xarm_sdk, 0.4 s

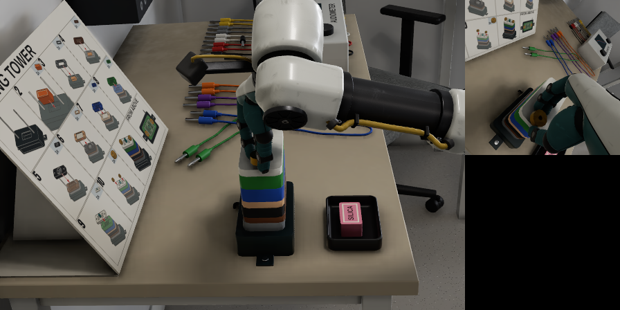R 575 -245 1000, 0 0 -100, 18 -98 0, 24, tips 17 26 124, 24 65 125, 7 66 125, -10 43 56, -22 42 51. Base. Camera 599 524 1441, 1 -87 -50, -100 3 -8
arm.set_servo_cartesian([575.2, -244.9, 999.8, -180.0, 0.1, 10.4])
arm.set_gripper_position(213)
arm.move_thumb(16.6, 26.3, 124.2)
arm.move_index(24.1, 64.7, 125.0)
arm.move_middle(6.8, 66.1, 125.0)
arm.move_ring(-9.8, 42.8, 55.6)
arm.move_little(-21.9, 42.0, 50.7)
base.move(0.0, 0.0, 0.0)

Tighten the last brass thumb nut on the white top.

arm.set_servo_cartesian([574.3, -246.3, 1000.3, -179.8, -0.1, 64.3])
arm.set_gripper_position(295)
arm.move_thumb(15.3, 22.6, 124.2)
arm.move_index(24.3, 70.5, 125.1)
arm.move_middle(6.9, 70.0, 125.1)
arm.move_ring(-9.7, 40.1, 63.1)
arm.move_little(-22.1, 40.5, 56.4)
base.move(0.0, 0.1, 0.0)
